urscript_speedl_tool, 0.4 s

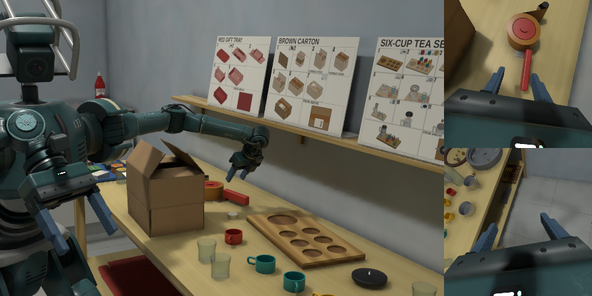R -214 314 773, 55 74 -38, -57 0 -82, 90. L 56 497 1794, -37 80 48, 80 1 60, 55. Base. Camera 616, 0 21 98, 100 -1 0

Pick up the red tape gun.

speedl(in_tool([0.000, 0.000, 0.000, 0.00, 0.00, 0.00]), a=5) # right
rq_move(46) # right
speedl(in_tool([-0.005, -0.003, 0.012, 0.03, -0.01, -0.04]), a=5) # left
rq_move(128) # left
set_base([0.000, 0.000, 0.000])
